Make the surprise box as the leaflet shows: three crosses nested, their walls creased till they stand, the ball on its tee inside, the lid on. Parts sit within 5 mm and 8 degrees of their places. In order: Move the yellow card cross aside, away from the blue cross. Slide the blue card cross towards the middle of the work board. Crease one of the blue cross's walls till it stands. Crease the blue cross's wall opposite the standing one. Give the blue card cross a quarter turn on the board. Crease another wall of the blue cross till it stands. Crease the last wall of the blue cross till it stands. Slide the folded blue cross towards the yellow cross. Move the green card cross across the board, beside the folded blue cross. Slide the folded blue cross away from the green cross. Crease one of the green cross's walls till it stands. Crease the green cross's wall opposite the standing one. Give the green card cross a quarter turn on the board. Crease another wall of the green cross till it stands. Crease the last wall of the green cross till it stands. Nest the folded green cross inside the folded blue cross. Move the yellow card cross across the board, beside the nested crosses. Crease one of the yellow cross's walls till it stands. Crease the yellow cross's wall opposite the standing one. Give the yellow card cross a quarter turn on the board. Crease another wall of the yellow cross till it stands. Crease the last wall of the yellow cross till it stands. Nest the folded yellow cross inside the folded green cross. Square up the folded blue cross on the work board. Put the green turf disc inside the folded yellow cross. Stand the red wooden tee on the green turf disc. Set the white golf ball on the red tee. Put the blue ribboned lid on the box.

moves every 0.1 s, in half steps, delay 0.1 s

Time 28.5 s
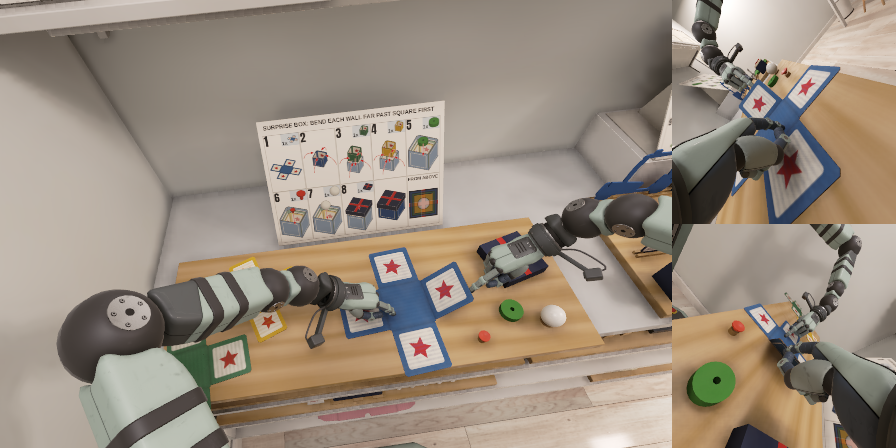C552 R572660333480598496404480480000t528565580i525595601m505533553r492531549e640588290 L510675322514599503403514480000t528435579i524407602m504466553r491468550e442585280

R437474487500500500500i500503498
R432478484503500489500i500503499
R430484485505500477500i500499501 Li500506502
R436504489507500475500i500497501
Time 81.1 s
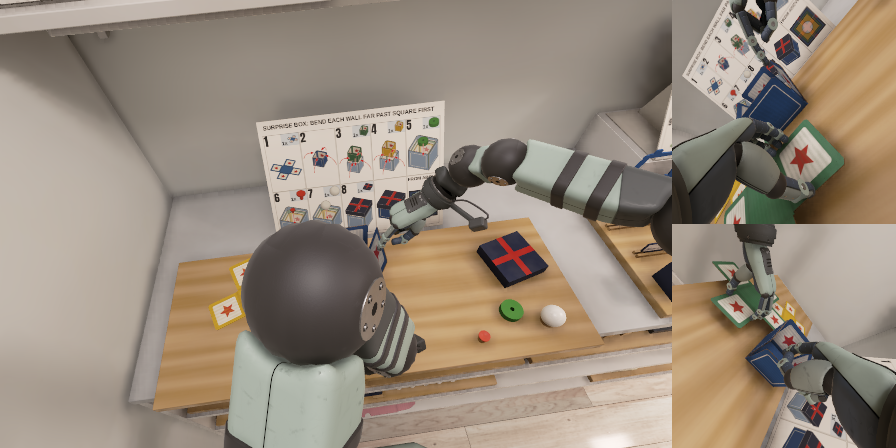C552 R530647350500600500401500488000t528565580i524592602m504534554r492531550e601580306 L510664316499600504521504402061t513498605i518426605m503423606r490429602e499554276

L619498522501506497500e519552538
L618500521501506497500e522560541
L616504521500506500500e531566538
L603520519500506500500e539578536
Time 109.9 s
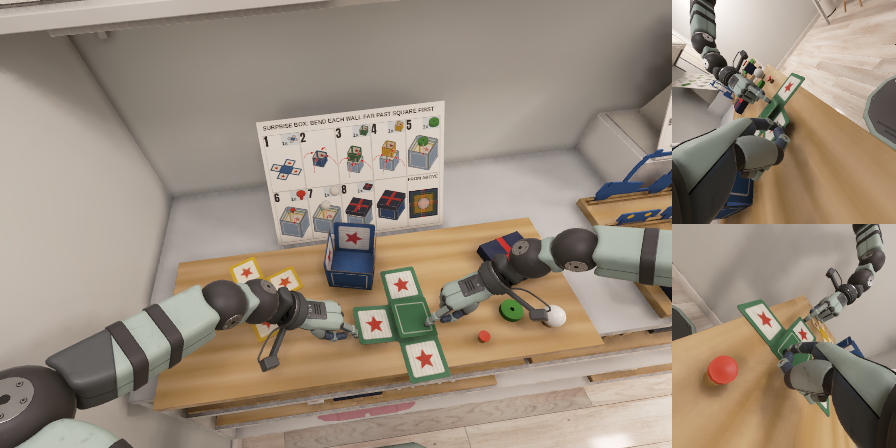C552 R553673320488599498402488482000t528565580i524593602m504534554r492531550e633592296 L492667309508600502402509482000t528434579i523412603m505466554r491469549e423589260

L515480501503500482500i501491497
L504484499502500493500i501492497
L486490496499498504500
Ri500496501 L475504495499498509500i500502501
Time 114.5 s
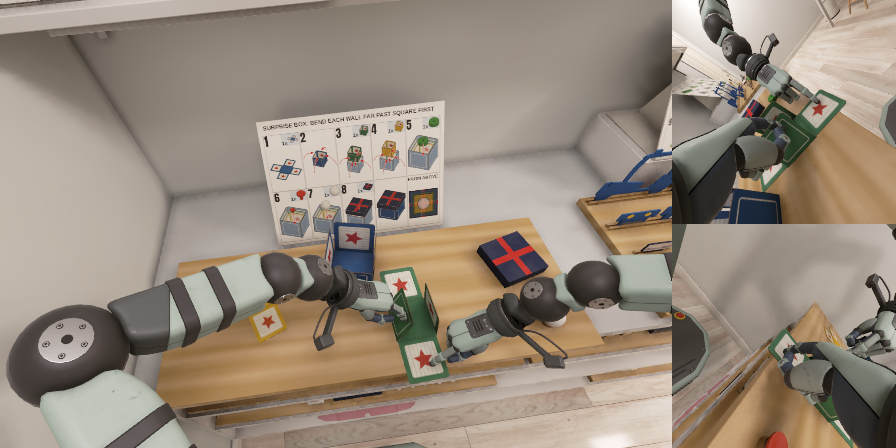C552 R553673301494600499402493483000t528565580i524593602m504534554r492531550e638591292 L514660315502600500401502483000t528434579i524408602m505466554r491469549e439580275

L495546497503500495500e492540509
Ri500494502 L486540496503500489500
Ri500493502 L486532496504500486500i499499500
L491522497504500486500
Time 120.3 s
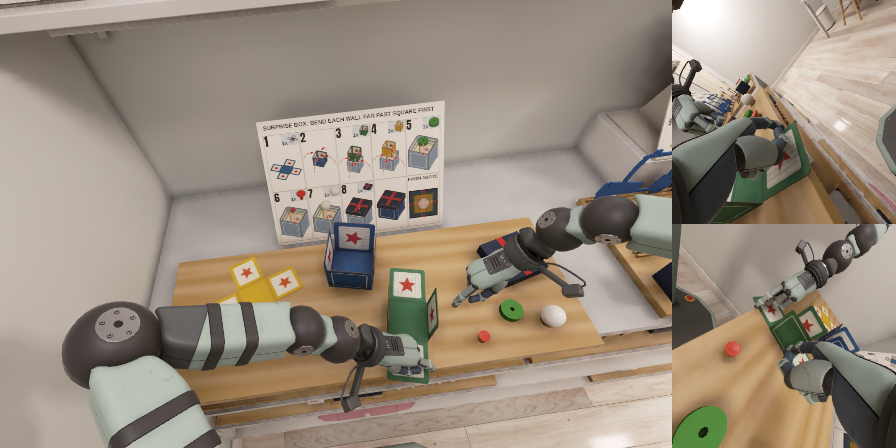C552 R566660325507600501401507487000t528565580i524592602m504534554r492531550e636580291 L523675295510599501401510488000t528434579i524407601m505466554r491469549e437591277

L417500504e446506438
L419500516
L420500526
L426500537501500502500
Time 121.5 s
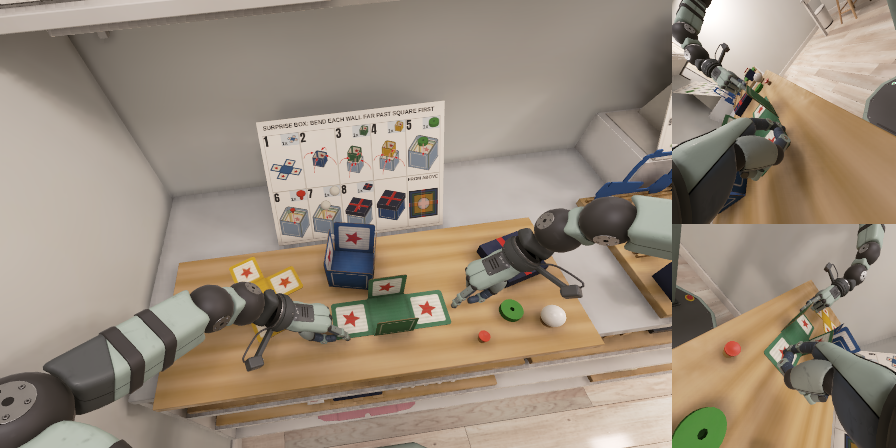C552 R565663324507600501401507487000t528565580i524592602m504534554r492531550e635582292 L489672312511599502401511488000t528434579i524409603m505466554r491469549e426589264

R503532501 L560494542499500498500i500499499e535508550
R502516499 L537496524
hold
L501498496
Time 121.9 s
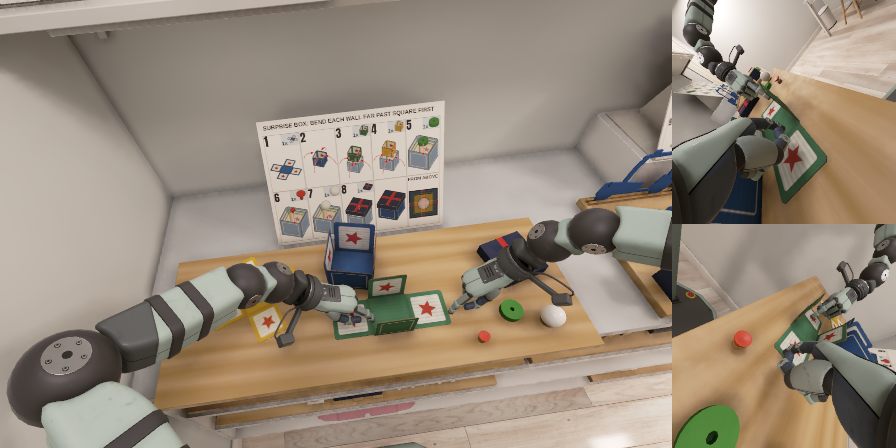C552 R566669325507600501401507487000t528565580i524592602m504534554r492531550e635584293 L499671319512599501401512488000t528434579i524408602m505466554r491469549e431590271

hold
hold
hold
R508508499 L510510497502498499500
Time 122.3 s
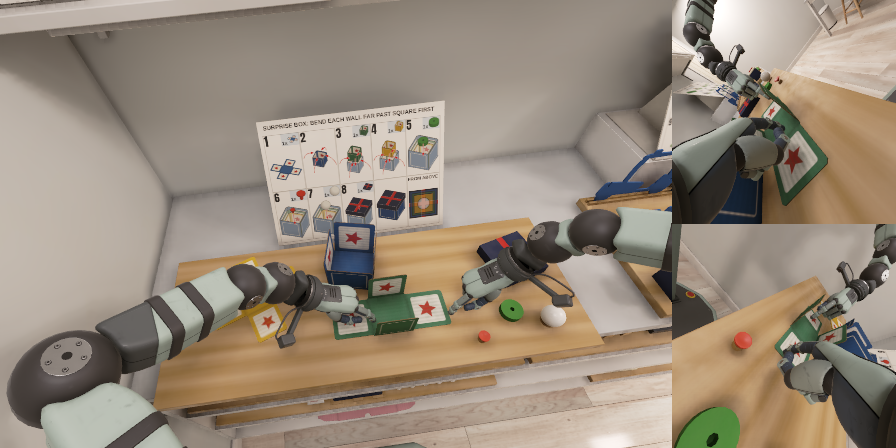C552 R566669325507600501401507487000t528565580i524592602m504534554r492531550e635584293 L499671319512599501401512488000t528434579i524408602m505466554r491469549e431590271

R516514499 L518518496
R513514500 L514520498500498500500
R504510499 L506518498
hold
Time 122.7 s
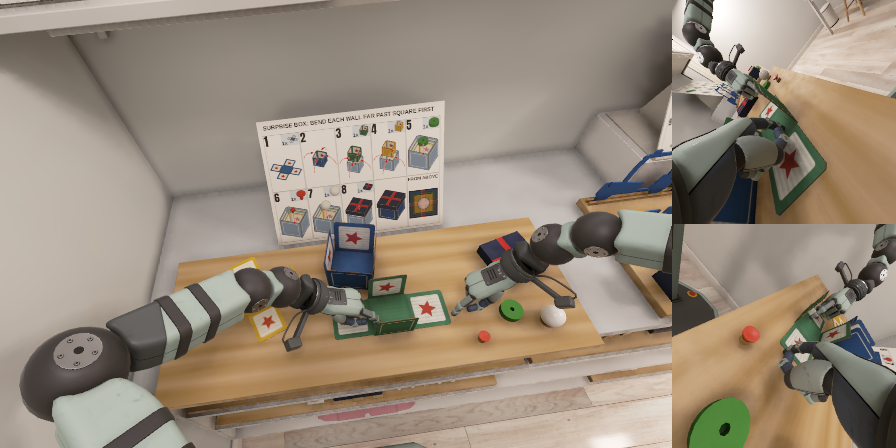C552 R568672325507600501401507487000t528565580i524592602m504534554r492531550e635586293 L502675319512599502402512487000t528434579i524408602m505466554r491469549e432593273

hold
R502502499499500498500 L499506498
R502502499
R499502498500500500500 Li500502501
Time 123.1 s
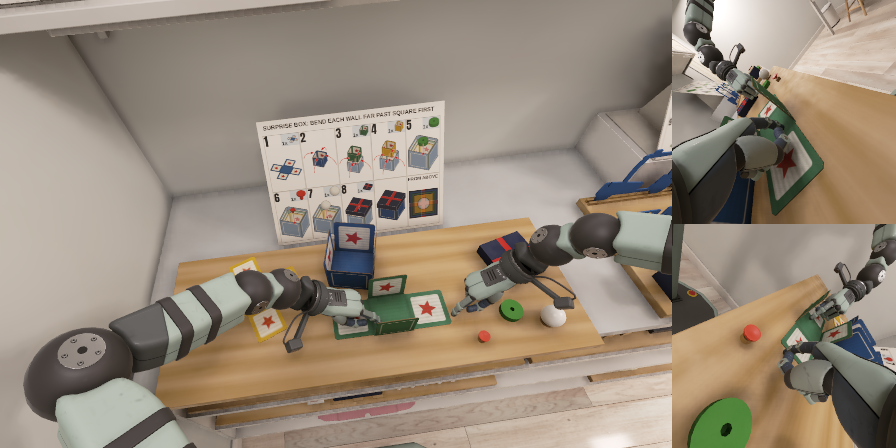C552 R568672325507600501401507487000t528565580i524592602m504534554r492531550e635586293 L502675319513599502402513487000t528434579i524406601m505466554r491469549e432593273

R491506497500500506500 L501506497
R484512497500500513500 L501508497
R489510497499500509500i500501500 Li500503502
Ri500502500
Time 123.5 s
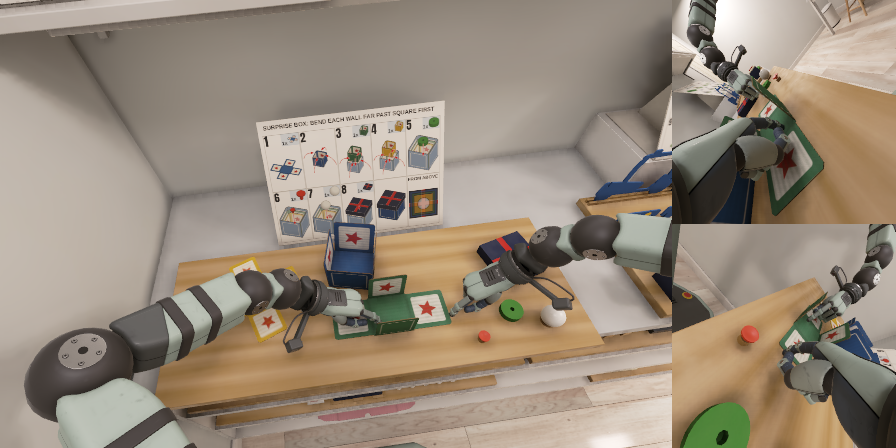C552 R566672325500600500401500487000t528565580i524589603m504534554r492531550e636588293 L502675319514599502402514487000t528434579i525407601m505466554r491469549e432593273

R497504497
R497498497i500505499 L499510496i499502501
R497492497500500500500 Li499501501
R497486497501500502500
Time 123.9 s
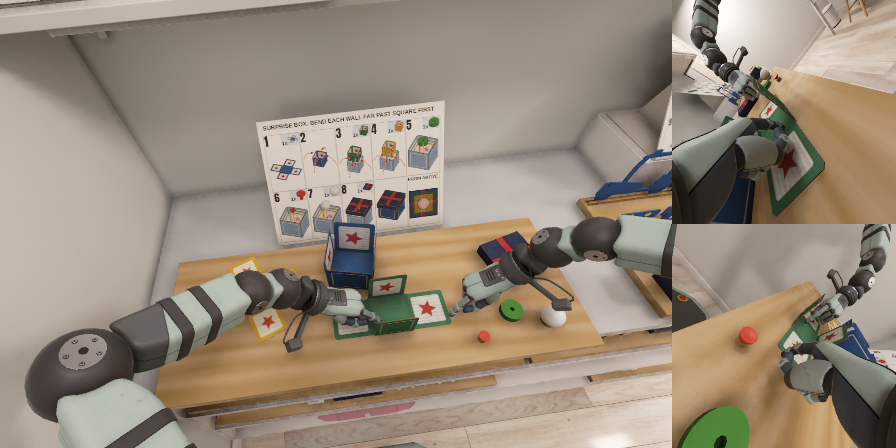C552 R566672325500600499401500487000t528565580i524588604m504534554r492531550e636588293 L502675319514599502402514487000t528434579i525407602m505466554r491469549e431593273

R495480497501500504500i500505498 Li499501500
R493478498500500506500i500506498e505504496 Li499503501
R491478499500500513500i500507497 Li499503501
R491480499498500520500i501508497 Li499502501
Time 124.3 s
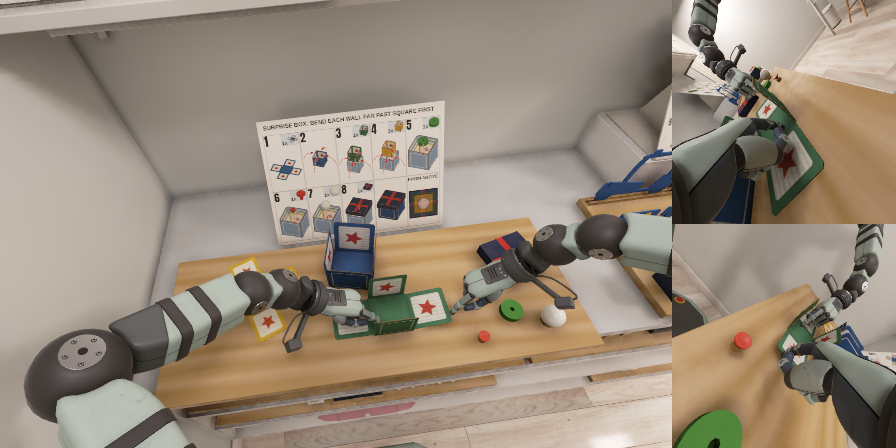C552 R565669325497600499401497487000t528565580i523586604m504534554r492531550e638588292 L502675319514599502402514487000t528434579i524406602m505466554r491469549e431593273

R486478496498500520500i501510496
R480478496498500520500 Li499502500
R467474496498500513500i501511496
R458474495498500507500i501512495 Li499502500
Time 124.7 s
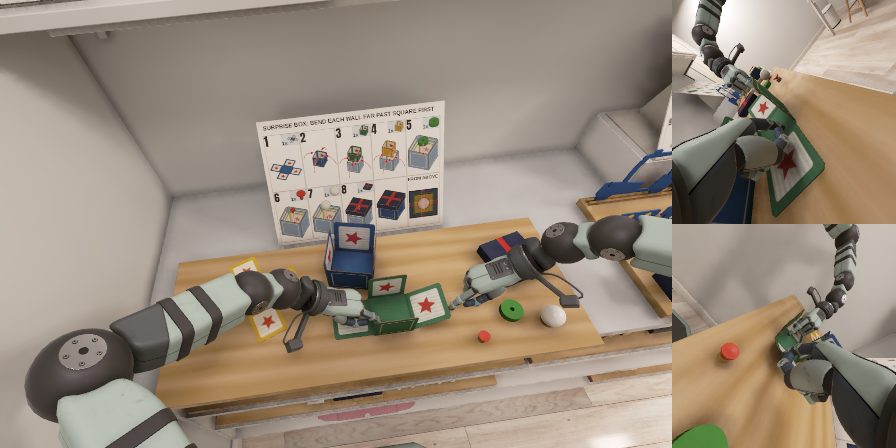C552 R562664324482598497403481487000t528565580i524590603m504534554r492531550e641590289 L502675319514599502402514487000t528434579i524407602m505466554r491469549e431593273

R449474493i501508496 Li499504501
R444478491502500499500 Li499504501
R440480490503500489500i500503499
R439484493503500478500i500501500
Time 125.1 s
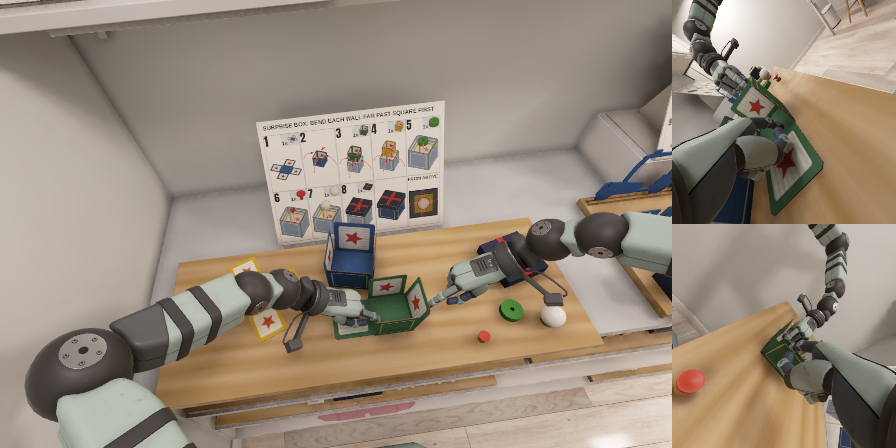C552 R552659323481598497403480487000t528565580i525599599m504534554r492531550e637589292 L502675319514599502402514487000t528434579i524406601m505466554r491469549e432593273

R444500495504500473500i500499501 Li499507503
R456520500505500475500i500497501e433488534
R475538500501500485500e452510528
R491548499501500496500i500497501 L499504498i499505502
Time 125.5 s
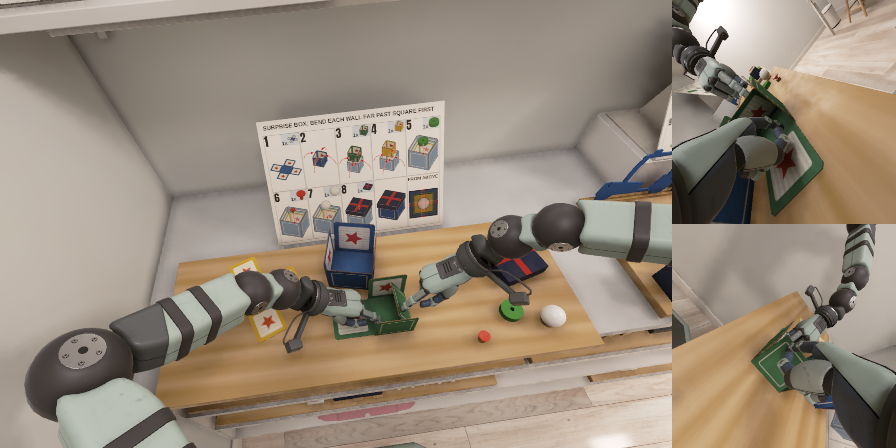C552 R540661322500600500401500486000t528565580i525598600m504534554r492531550e621583301 L502675319514599502402514487000t528434579i524406601m505466554r491469549e432593273

R506548500500500506500 L492494496500500506500i499506503
R513540500500500513500i500497502 L477480493499500511500
R515530499500500513500i500498501 L445472486497500518500
R510522499500500513500i499497501 L416474481497500524500i500501500
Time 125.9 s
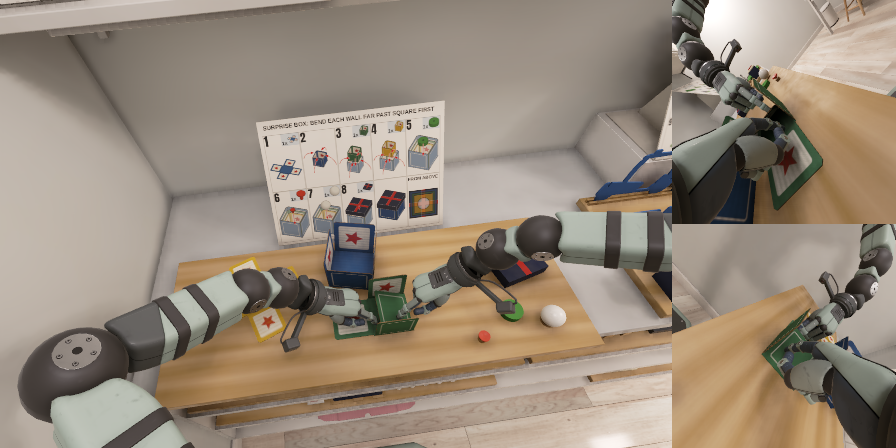C552 R541670323495600499401495487000t528565580i525596601m504534554r492531550e623590302 L498673318509600501401509487000t528434579i523411603m505466554r491469549e430589270

R506514498i499496501 L417482483498500520500i501497499
R501508497499500503500 L435492487498500513500i501496498
L443498491499500511500e490496482
R502504499i500497501 L449498493499500509500
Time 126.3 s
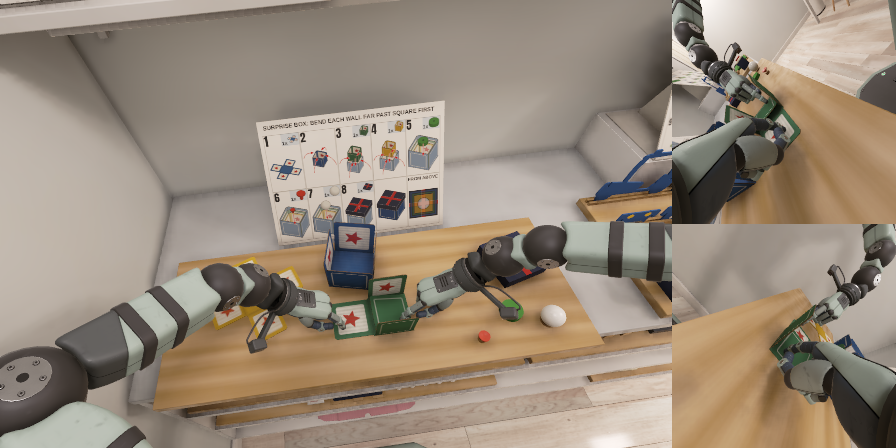C552 R541673323490599498401490487000t528565580i524593601m504534554r492531550e625592301 L481670315497600500401497486000t528434579i524409603m505466554r491469549e426584263

L471504495
L495510497
Ri500497502 L504512501501500502500
Ri500496502 L504510501
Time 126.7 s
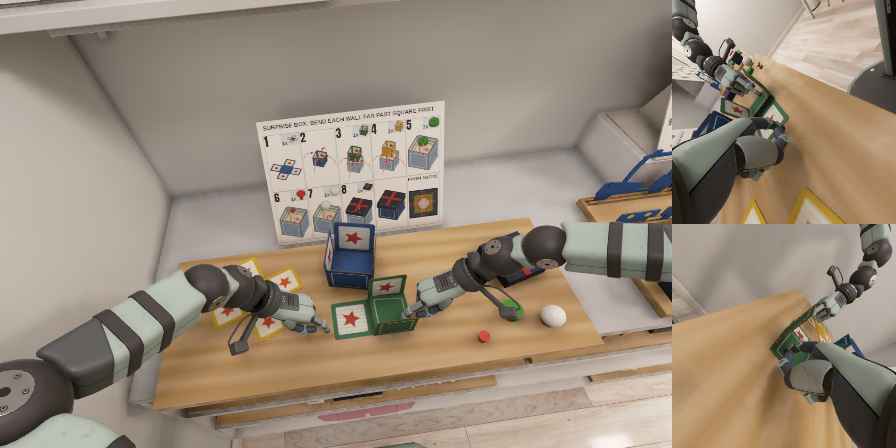C552 R541673323489599498401489487000t528565580i524594601m504534554r492531550e625593301 L476671314494600499401494487000t528434579i524408602m505466554r491469549e426585263

hold
Ri499495502
L501500497
Ri499494502
hold
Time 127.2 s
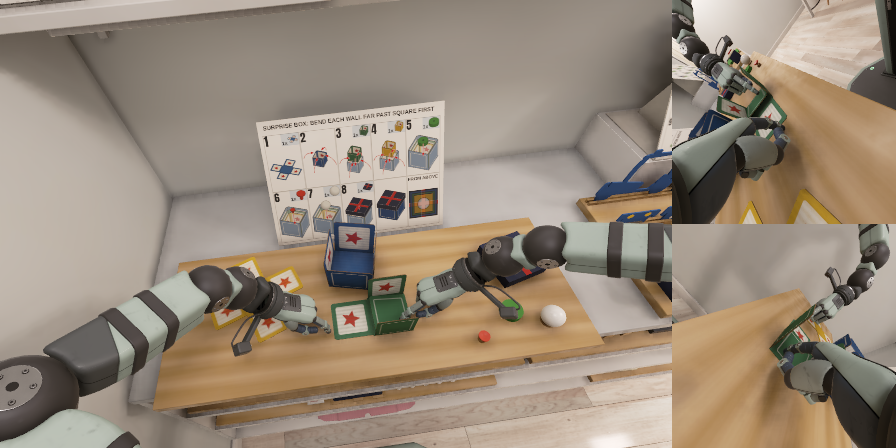C552 R541673323489599498402489487000t528565580i524593602m504534554r492531550e625593301 L476672314493600500401493486000t528434579i524408602m505466554r491469549e426585263

hold
hold
Ri499494502 L503500497
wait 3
R501506497i499494502 L510506499500500494500i501499500
R499508498 L517512501502500487500
L513510500501500489500
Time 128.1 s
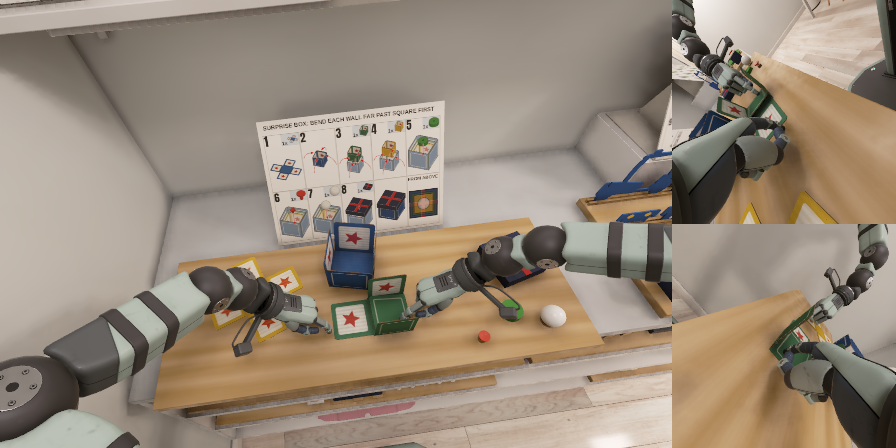C552 R541673323489599498402489487000t528565580i524593602m504534554r492531550e625593302 L478673314497600500401497486000t528434579i524409602m505466554r491469549e425587263

Ri499494502 Li500497499
L504502499i500495499
R504510499 L504496499
L504490499501500502500
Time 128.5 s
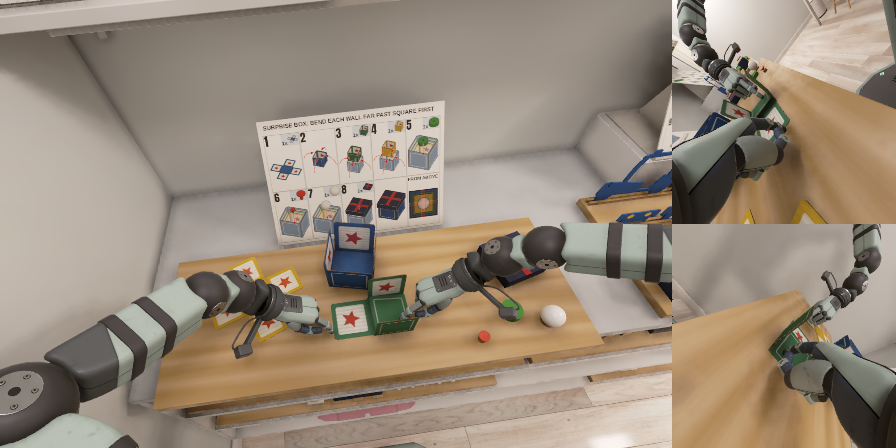C552 R541673323488599498402488486000t528565580i524591602m504534554r492531550e625593302 L479673314501600500401501486000t528434579i524411603m505466554r491469549e425587263

Ri499495502 L504486499502500499500i500496498
Ri499495502 L504480501501500496500i500494498
L506476500502500493500i500493497
Ri499495502 L509478501503500489500
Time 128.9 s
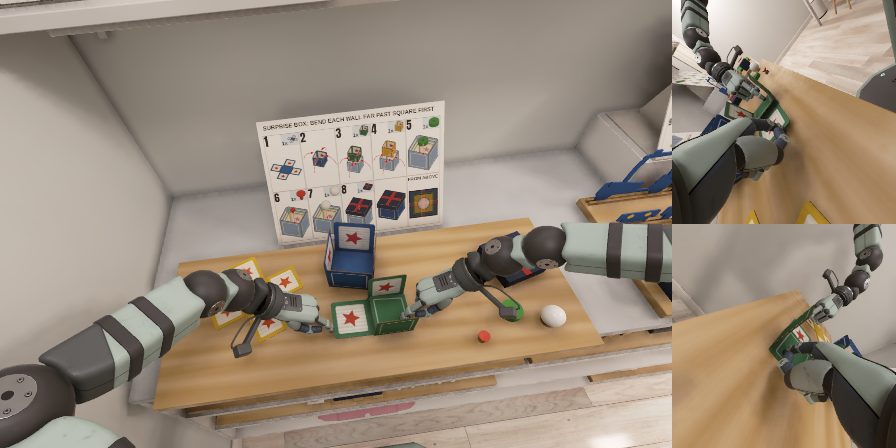C552 R541673323488599498402488486000t528565580i525592602m504534554r492531550e625593302 L479670314503600500401503486000t528434579i524412604m505466554r491469549e424586261

L511480501503500482500i501492496
L513480502504500480500
Ri499496501 L515478501503500482500
L504482501i501490496
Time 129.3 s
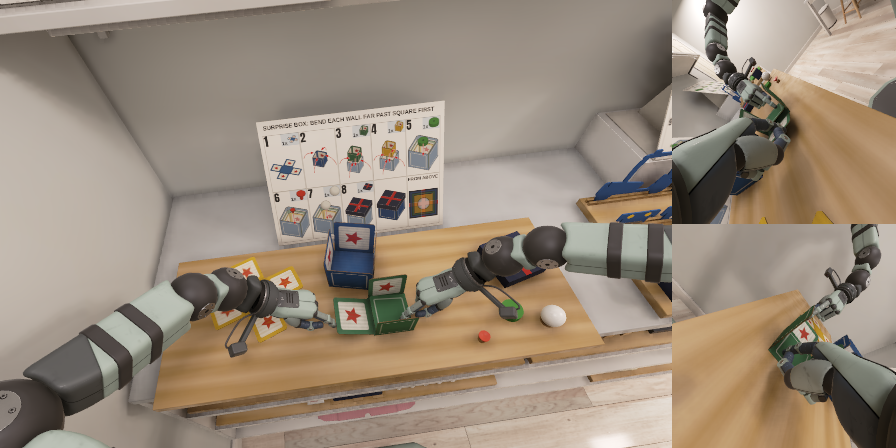C552 R541673323488599498402488487000t528565580i524591603m504534554r492531550e625593301 L481666314514599502402514486000t528434579i524411603m505466554r491469549e422588258

Ri499497501 L489490497499500503500i501493496
Ri498496501 L478504497499500509500i501496498
L478518497499500509500i500501500
L487514498500500506500i499505503
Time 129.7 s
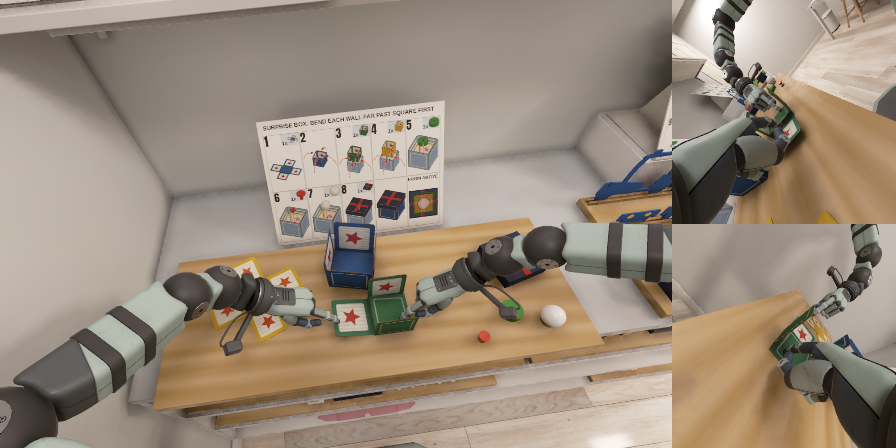C552 R541673323488599498402488487000t528565580i524593602m504534554r492531550e625593302 L479665314514599502402514487000t528434579i525401599m505466554r491469549e422588257

L495506497i499506503
hold
hold
R506496498i499494502 L496520499501500502500
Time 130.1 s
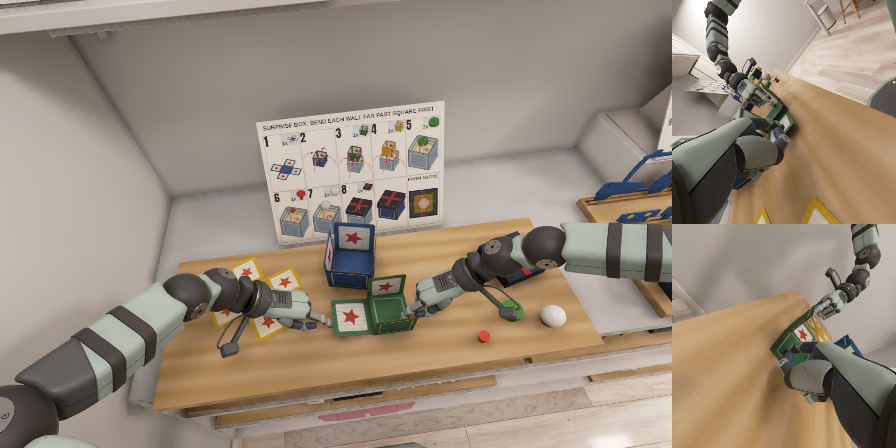C552 R541673323488599498402488487000t528565580i524593601m504534554r492531550e625593302 L477666314512599502402512487000t528434579i524407602m505466554r491469549e422588257

R511484501 L492540501
R516476503i500495502 L496536499501500502500
R523474501501502497500 L502520499
R531464492500504487500i501503499
